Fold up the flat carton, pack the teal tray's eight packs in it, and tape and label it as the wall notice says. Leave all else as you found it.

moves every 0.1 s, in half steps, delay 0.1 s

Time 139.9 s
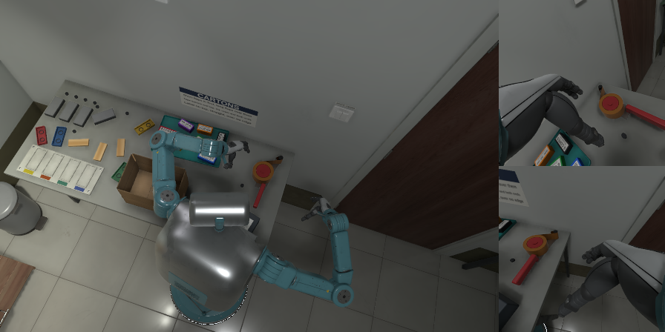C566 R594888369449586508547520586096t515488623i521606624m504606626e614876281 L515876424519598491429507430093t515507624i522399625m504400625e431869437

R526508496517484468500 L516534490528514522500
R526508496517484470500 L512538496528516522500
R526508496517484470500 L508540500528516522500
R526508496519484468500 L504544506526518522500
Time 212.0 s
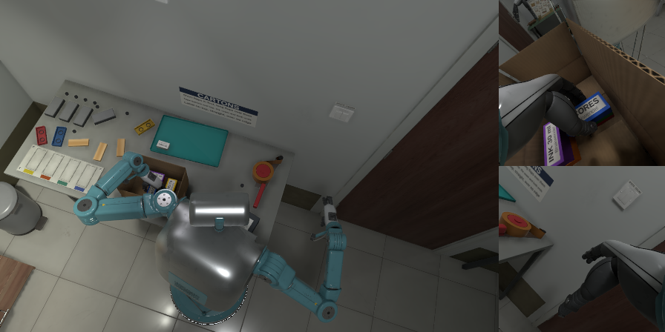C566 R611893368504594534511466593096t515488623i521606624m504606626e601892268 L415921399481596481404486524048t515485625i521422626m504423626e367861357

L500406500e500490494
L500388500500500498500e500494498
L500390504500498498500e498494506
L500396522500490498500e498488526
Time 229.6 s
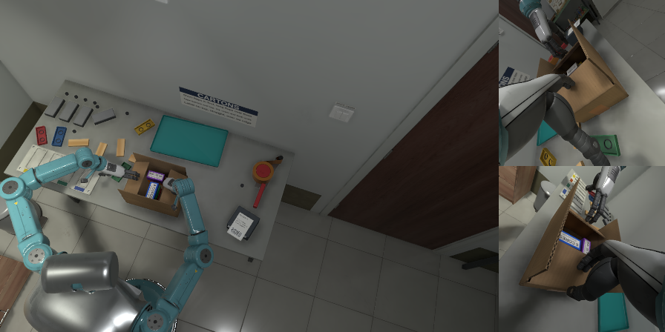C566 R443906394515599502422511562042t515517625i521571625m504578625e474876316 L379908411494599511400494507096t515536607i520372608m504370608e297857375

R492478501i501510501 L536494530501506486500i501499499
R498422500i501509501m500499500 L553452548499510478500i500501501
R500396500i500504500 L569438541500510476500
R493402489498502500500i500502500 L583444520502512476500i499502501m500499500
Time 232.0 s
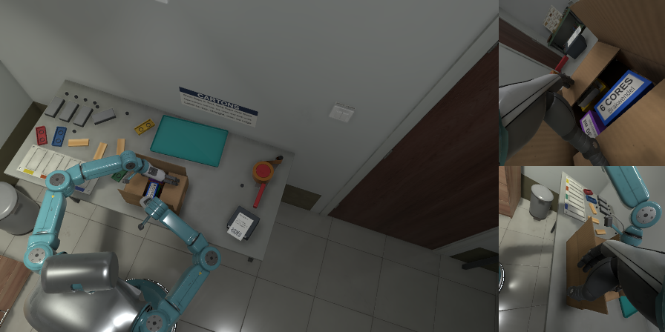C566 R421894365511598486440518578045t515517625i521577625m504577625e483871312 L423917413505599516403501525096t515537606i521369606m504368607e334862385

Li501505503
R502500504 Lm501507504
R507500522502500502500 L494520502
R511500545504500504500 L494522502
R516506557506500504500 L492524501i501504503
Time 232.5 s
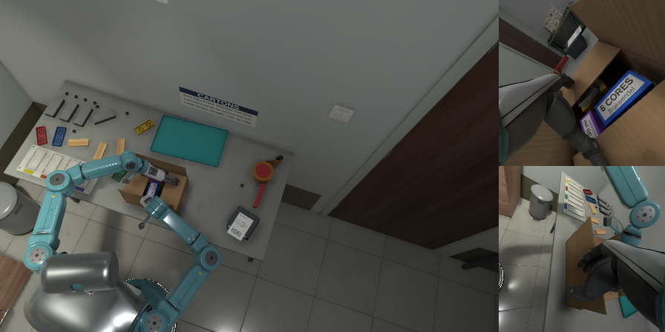C566 R422894367510599487440517578045t515517625i521577625m504577625e482871313 L423917413505599516403501525096t515537606i521370607m504368607e334862385

R518514561508502505500 Lm501507504
R518526559508502505500 Lt502499501
R518534557508502507500 Lm501508504
R517546549510502507500m498505501
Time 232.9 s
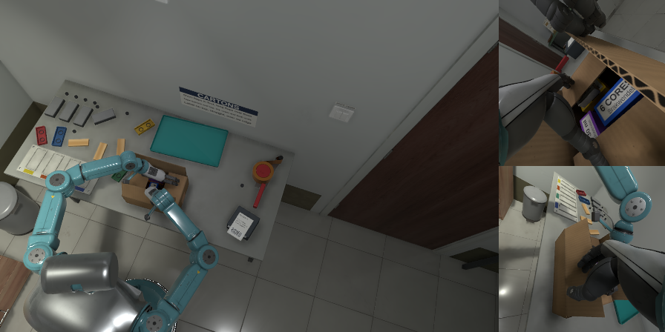C566 R425896379507599491439511579043t515517625i521577625m505573625e480872314 L423917413506599516403501525096t515537606i521370607m504368607e334862385

R515554541510502507500m498506501 L492520501497498508500
R512564527508500505500m498507502 L486488497495490510500t502499502m501508505
R509566517508500505500m498508502 L479444491493478512500m501509505e480448503
R506548506506502504500m499509502 L477406486493468510500m500505503e474428502
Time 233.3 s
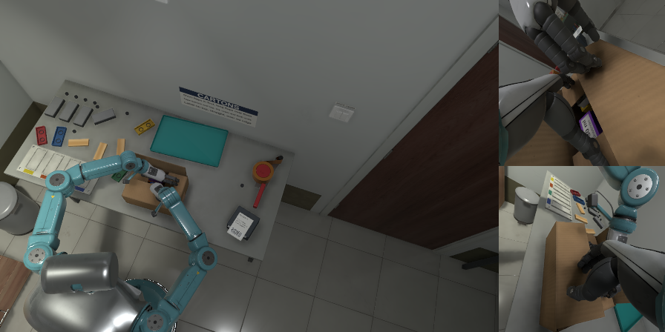C566 R427906387502600497439503579043t515517625i521577625m504573624e479878312 L422917412503599514403500522096t515536606i521371608m504371609e334861385

R502524500m499509502 L481392483492466505500t499500500i500498499m499496498e476430498
Ri499500500 L479402491492466505500t499501499i499497498m499494497e478440495
L476414506490466505500m500494497e482450493
Rm500504501 L466444530490466505500m500497498e486468495
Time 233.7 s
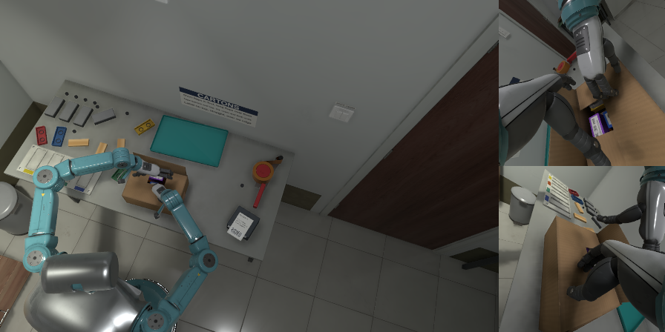C566 R427911388500600500439499579045t515517625i521577625m503578625e479881311 L418896409496599509400496499096t516536607i522372608m504373610e328847384

L456476555490468505500i500499499e490484497
Rm501503501 L451494571490468505500
Rt499499500m501502501 L451498571492468505500
Rt499500500 L463520542494476506500
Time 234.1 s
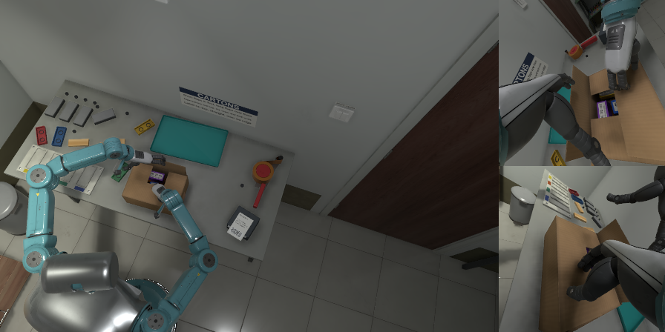C566 R427911388500600500439500580046t516517625i521577625m503579625e479881311 L409888419491600500404491475096t516537607i521370607m504370608e326843384

L475548508498486504500
Rm501501501 L484546475
L485526453500498500500
L486516443e460496491
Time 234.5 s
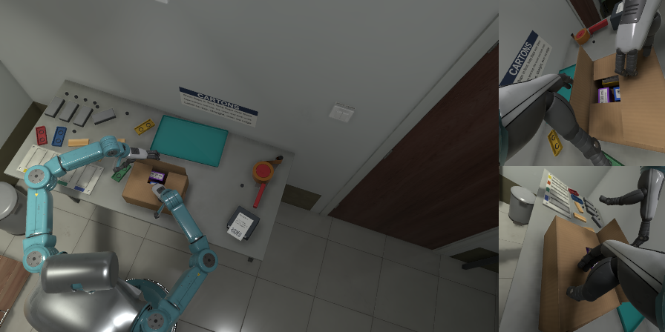C566 R427911388500600500440500580046t516516624i521577625m504579625e479881311 L402895420489599496408488463096t516537607i520369606m504370608e319845383

Rt498500500m500500501 L486522443i502502502e466496492
L488532445i504503503
R502514498 L489542449i504504504
Rt498501499 L493552457i505505504
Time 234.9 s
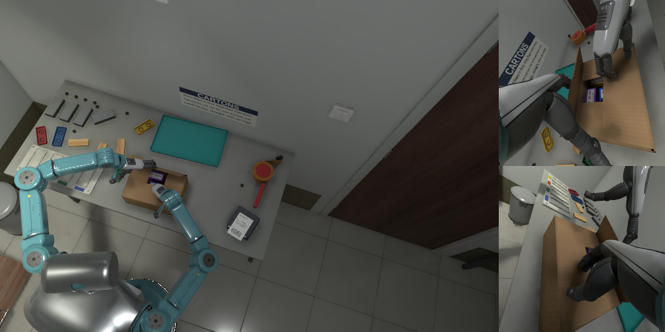C566 R427911388500600500439499580046t516516624i521577625m504578626e479881311 L399898411490599496408489462096t516537607i517367604m504370608e314845381

L494560468i506506505
Rt498502499 L495564478i506505504
Rt499502500m500500501 L497562486i505504503
L499546492
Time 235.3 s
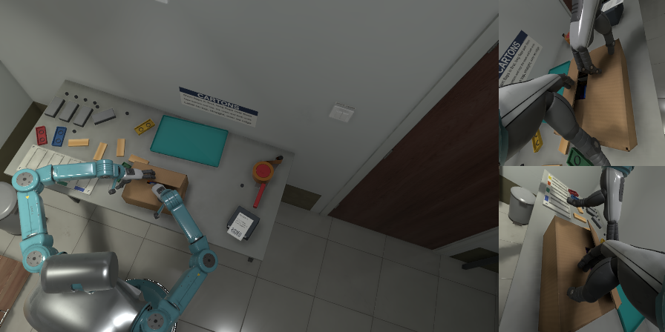C566 R427911388499600501439499579046t514516624i521577625m504578625e479881311 L398909404490599496408490462096t516537607i521371607m504370608e310849381

R502510496m500499500 L500522496
R505484482 L502480506
R510448463t500501501 L503440512e508468501
R521422449t501499501 L503412510i499500500
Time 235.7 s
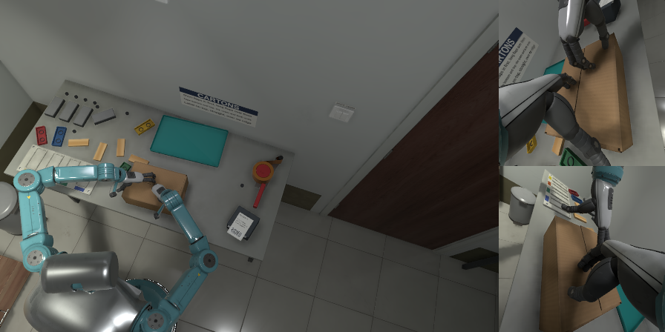C566 R428908386500600500439499580044t514518624i521577625m504578625e482880310 L398910404490599496408489463096t516537607i525373609m504369608e310849381

R530420446 L504404504i498499499
R540424446t501499500e546462475 L500406496
R547430449 L497408490i498498499
R536454464 L497438490i498498499
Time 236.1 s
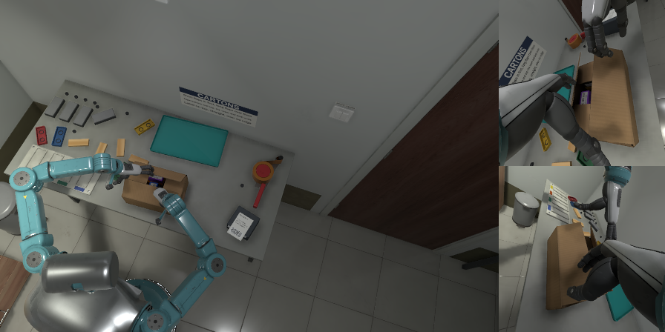C566 R433894376500600500439500580045t515517625i521577625m504577625e489875306 L398893404489599496408488463096t516537607i523372608m504370608e311843380

R515482485 L500474496
L500498500
hold
hold
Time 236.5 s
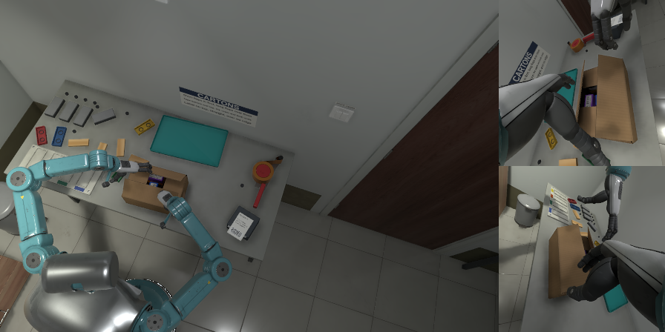C566 R438887372500600500439500580045t515517625i521577625m504577625e493872303 L398884403489599496408488463096t516537607i521370607m504370608e311840380

hold
R500502500
L502502500
hold
hold
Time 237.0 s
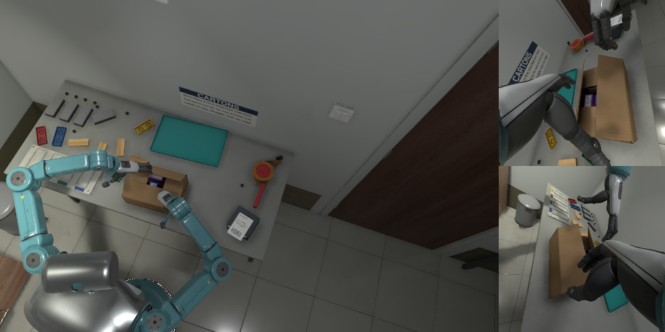C566 R438888371500600500439500579045t515517625i521577625m504577625e493872303 L398884403489599496408488463096t516537607i521370607m504370608e311840380

hold
B502501500
B506505500
B513512501
B522520501
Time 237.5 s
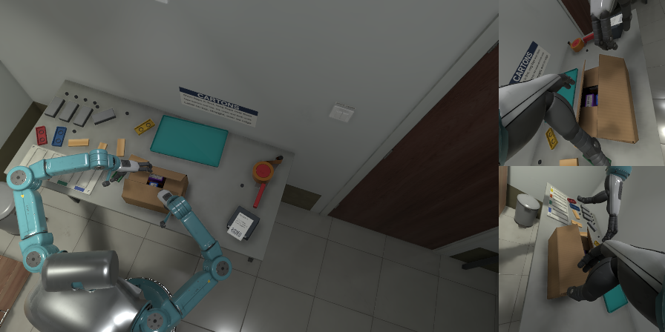C566 R438887373500600500439500580045t515517625i521577625m504577625e493872304 L398884405489599496408488463096t516537607i521370607m504370608e311840381

B529527501
R500502502 B535532501
B540537502
B544541502
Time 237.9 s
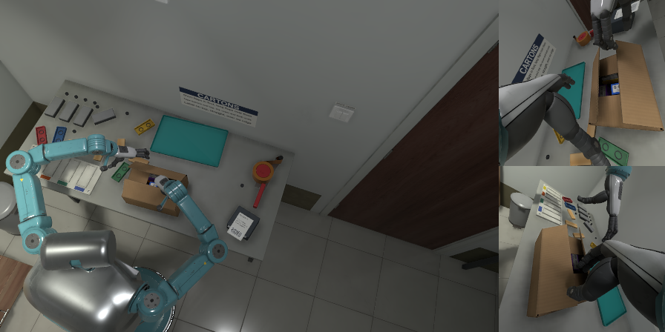C566 R433888391500600500439500579045t515517625i521577625m504577625e489872321 L392884423489599496408488463096t516537607i521370607m504370608e306840397

B546543502
B548544502
L500500500 B548544502
B546542502
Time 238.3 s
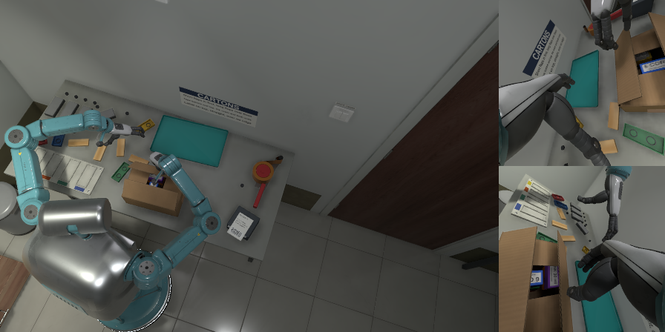C566 R425888420500600500439500579045t515517625i521577625m504577625e482872348 L384884451489599496408488462096t516537607i521370607m504370608e299840423

B543540502
B540537502
B535532502
B528526502
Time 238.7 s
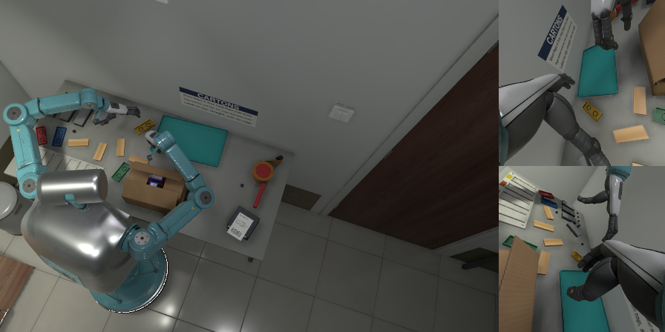C566 R418888445500600500438500578045t515517625i521577625m504577625e475872375 L377885476489599495408488462096t516537607i521370607m504370608e291840449

B521519501
B514513500
B506506500
hold
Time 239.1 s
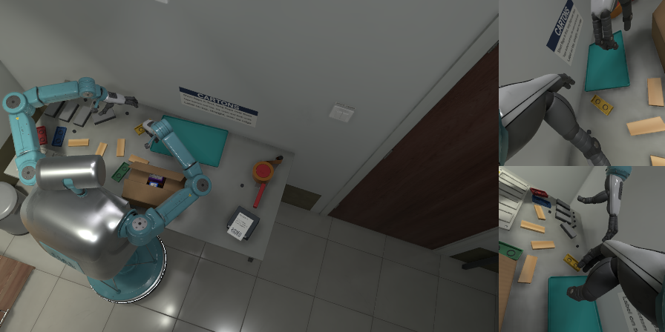C566 R414888456500600500438500578045t515517625i521577625m504577625e471872388 L373885487489599495408488462096t516537607i521370607m504370608e287840462

hold
hold
hold
hold
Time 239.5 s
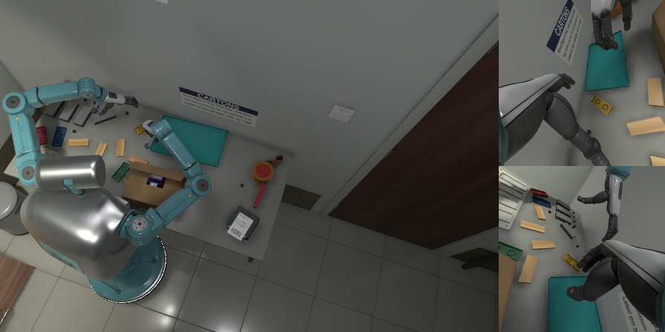C566 R415888456500600500438500578045t515517625i521577625m504577625e471872388 L374885487489599495408488462096t516537607i521370607m504370608e287840462

hold
E499499
E488495
E465485
E434472
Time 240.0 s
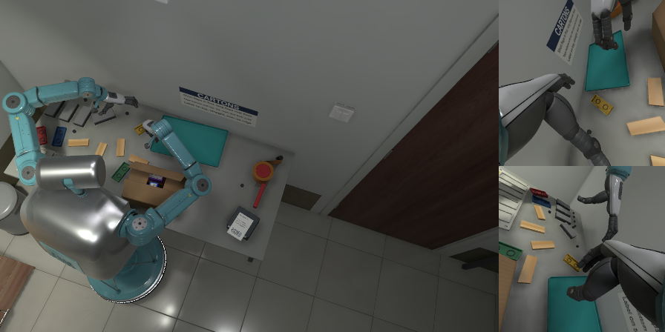C566 R414888456500600500438500578045t515517625i521577625m504577625e471872389 L373885487489599495408488462096t516537607i521370607m504370608e287840462

E403459
E376447
E358440
E350436
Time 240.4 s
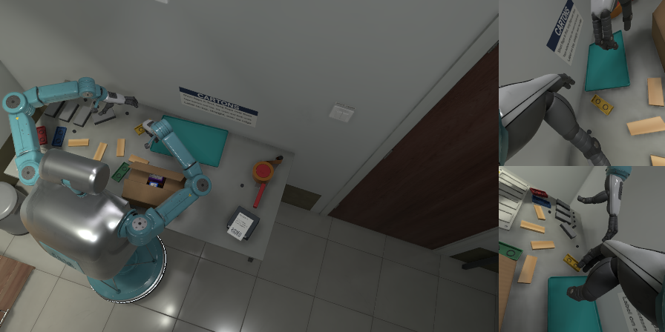C566 R414888456500600500438500578045t515517625i521577625m504577625e471872389 L373885487489599495408488462096t516537607i521370607m504370608e287840462

E353437
E366443
E389453
E420466
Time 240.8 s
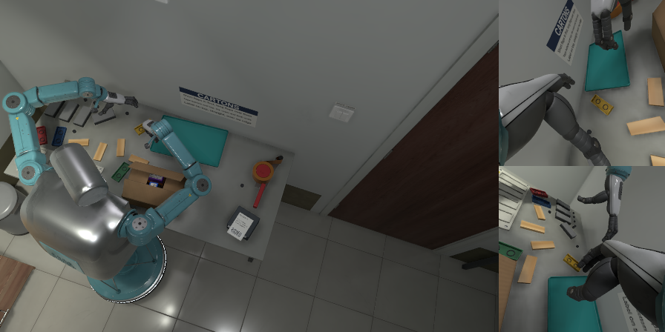C566 R414888456500600500438500578045t515517625i521577625m504577625e471872389 L373885487489599495408488462096t516537607i521370607m504370608e287840462

E454480
hold
hold
hold
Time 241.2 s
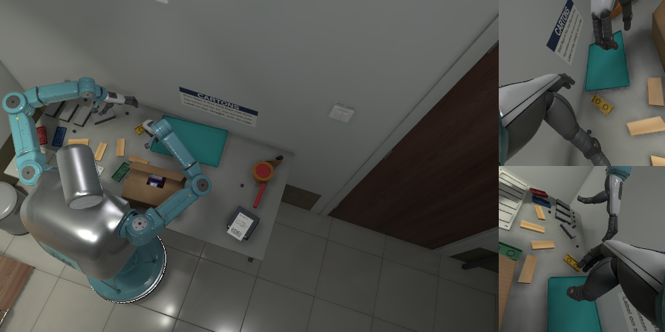C566 R414888456500600500438500578045t515517625i521577625m504577625e471872389 L373885487489599495408488462096t516537607i521370607m504370608e287840462

hold
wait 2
R529506489500516500500t500503500i500498500m500498500
R556514480500532500500t500505500i500497500
R569518474500540500500t500502500i500498500m500498500
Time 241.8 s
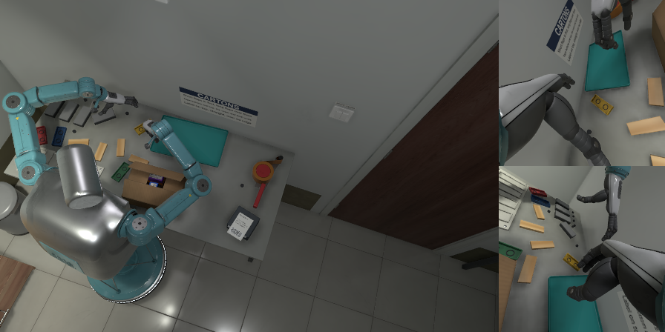C566 R417888455500600500441500581044t515517625i521576625m504577625e472872387 L373885487489599495408488462096t516537607i521370607m504370608e287840462

R569516474500540500500t500505499i500497499m500498499
R568516476500538500500t500499500i501500500m500499500
R568518476500538500500t500499500
R569516474500538500500
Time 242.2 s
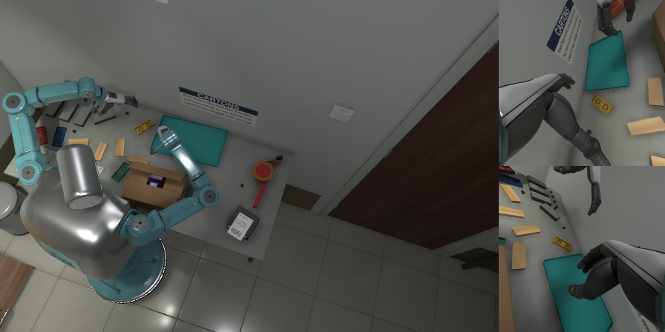C566 R431892450500600500467500594037t515521624i521573625m504574625e480875376 L373885487489599495408488462096t516537607i521370607m504370608e287840462

R569516474498540499500
R568516476498540499500
R568518476500538500500
R568518476500538500500
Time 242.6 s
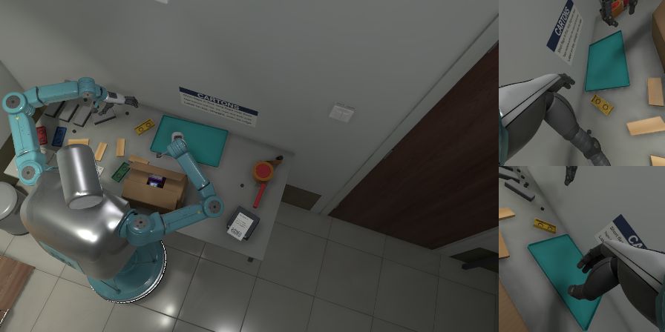C566 R448896444500600500499500600039t515520624i522574625m504574625e486877363 L373885487489599495408488462096t516537607i521370607m504370608e287840462

R569516474500540500500
R569516474500540500500
R568518476499538497500
R568518476499538497500
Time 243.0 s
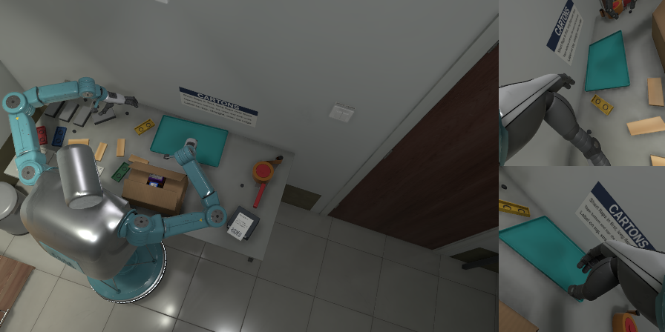C566 R461899439499600500524500597039t515520624i522574625m504574625e489877356 L373885487489599495408488462096t516537607i521370607m504370608e287840462

R568516476500540500500e511492466
R568516476500540500500
R568516476500538500500
R568516476500538500500
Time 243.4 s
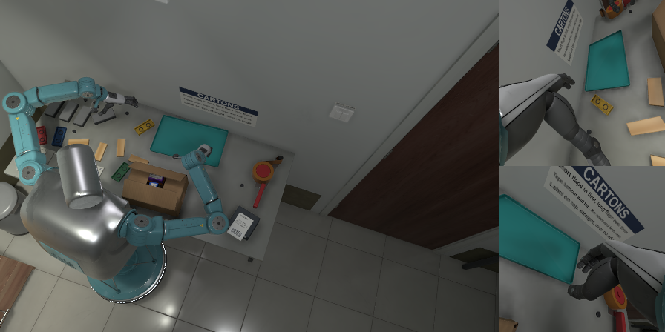C566 R475902434500600500551500586039t515520624i522574625m504574625e491876348 L373885487489599495408488462096t516537607i521370607m504370608e287840462

R571516475500540500500
R569518474498540499500
R568516476499538497500
R568516476501538498500
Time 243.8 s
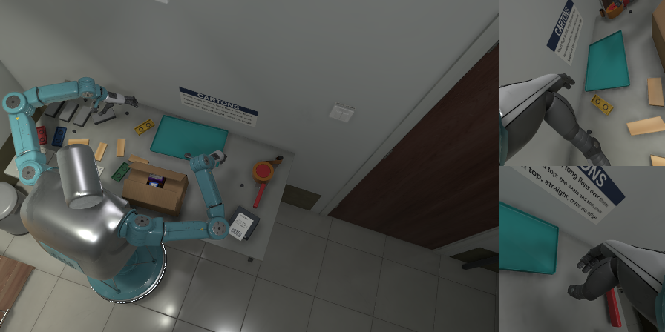C566 R490906429499600500574501568039t515520624i522574625m504574625e491876343 L373885487489599495408488462096t516537607i521370607m504370608e287840462

R568518476500538500500
R569516474500540500500
R568516476500540500500
R568516476501538498500
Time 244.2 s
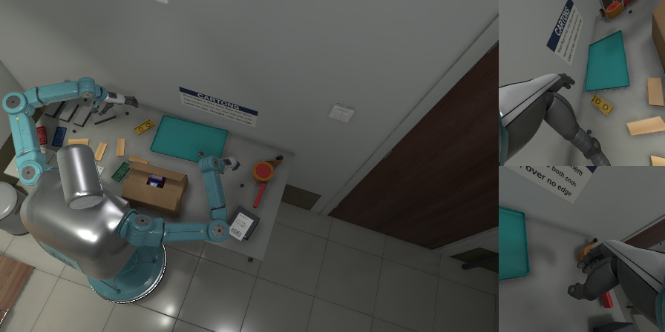C566 R505910424499600500590501544039t515520624i522574625m504574625e491876341 L373885487489599495408488462096t516537607i521370607m504370608e287840462

R567518475499538497500e501496503
R567518474498540499500
R568516476500540500500
R568516476501538498500
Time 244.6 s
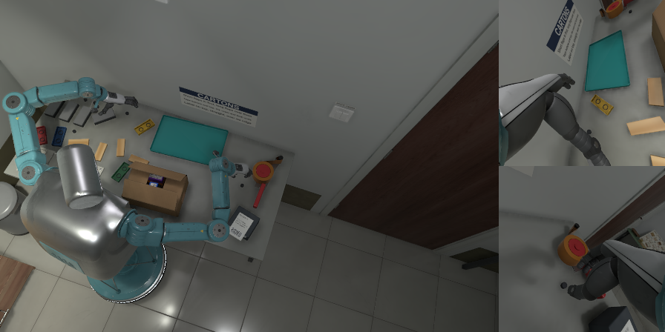C566 R519913418500600500599500516039t515520624i522574625m504574625e491876342 L373885487489599495408488462096t516537607i521370607m504370608e287840462

R568516476501538498500
R568516476501538498500
R568516476500538500500
R569516474500540500500
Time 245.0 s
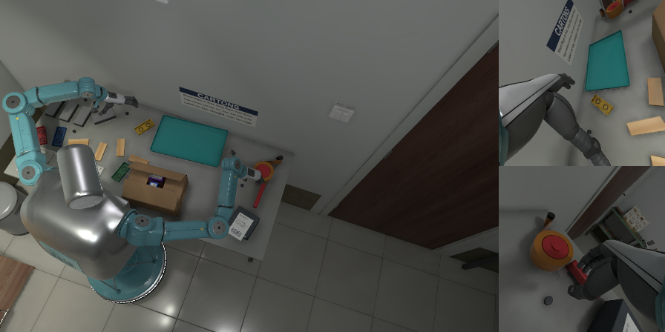C566 R534917413500600500599500488039t515520624i522574625m504574625e491877345 L373885487489599495408488462096t516537607i521370607m504370608e287840462

R564514477501538498500
R539510487499522497500
hold
hold
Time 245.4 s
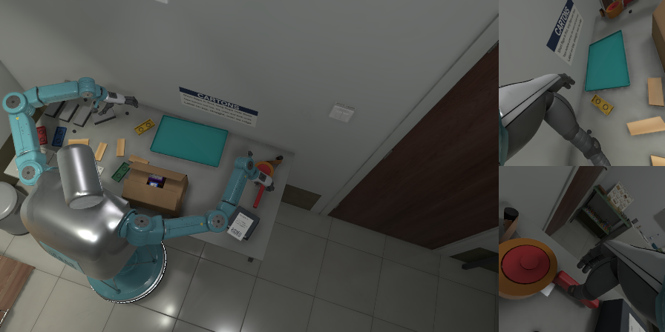C566 R546920409500600500593500464039t515520624i522574625m504574625e490877352 L374885487489599495408488462096t516537607i521370607m504370608e287840462

R500500500500500500500
hold
hold
hold
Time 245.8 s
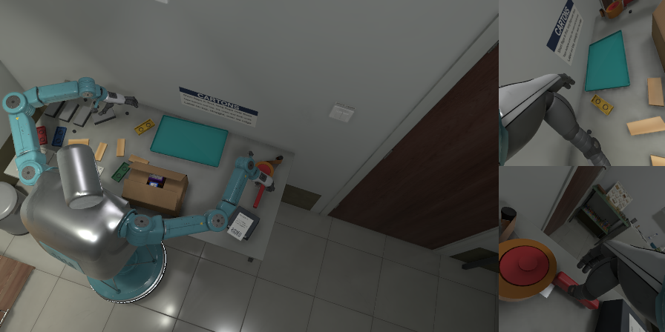C566 R547920409500600500593500464039t515520624i522574625m504574625e490877353 L373885487489599495408488462096t516537607i521370607m504370608e287840462

hold
R498498499
hold
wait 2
R501524498
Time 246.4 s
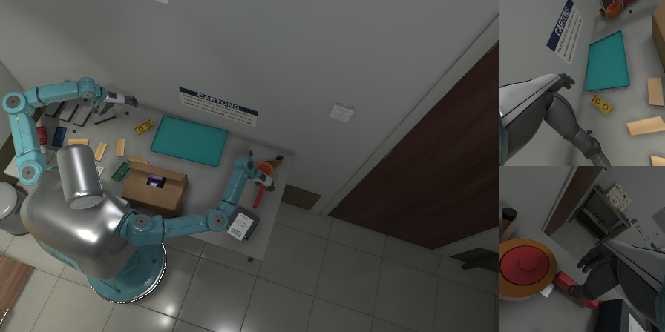C566 R546919409500600500593500464039t515520624i522574625m504574625e490877352 L373885487489599495408488462096t516537607i521370607m504370608e287840462

R501546496
R501552498
R500544500
R498542499
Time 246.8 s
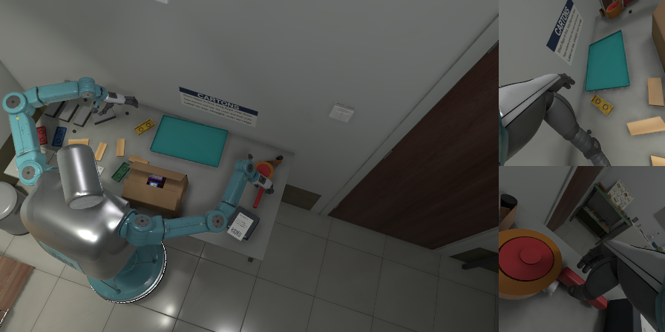C566 R547928408500600500593500464039t515520624i522574625m504574625e489880352 L374885487489599495408488462096t516537607i521370607m504370608e287840462

R498540499e495508502
R500526500e497502501
hold
hold
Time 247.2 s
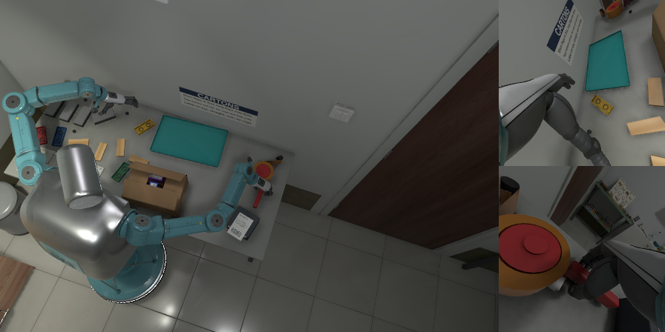C566 R546935408500600500593500464039t515520624i522574625m504574625e488882353 L373885487489599495408488462096t516537607i521370607m504370608e287840462

Rt500503500i500498500m500497500
Rt500508500i500492500m500491500
Rt500512500i500488500m500488500
Rt500512500i500488500m500488500
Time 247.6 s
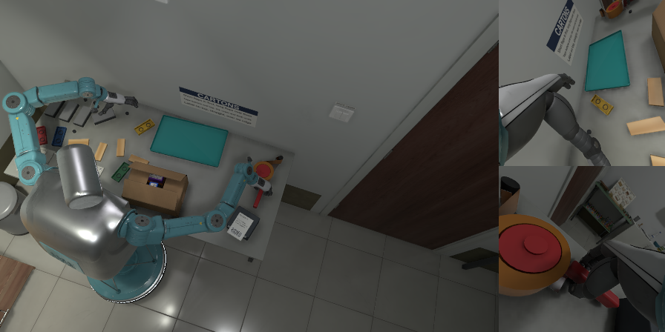C566 R546935408500600500593500464030t515524624i522570625m504569626e488882353 L373885487489599495408488462096t516537607i521370607m504370608e287840462

Rt500507500i499495500m500494500
Rt500500499i499499500m500499500
Rt501511496i499494497m500496497
Rt502522492i499486495m500493496
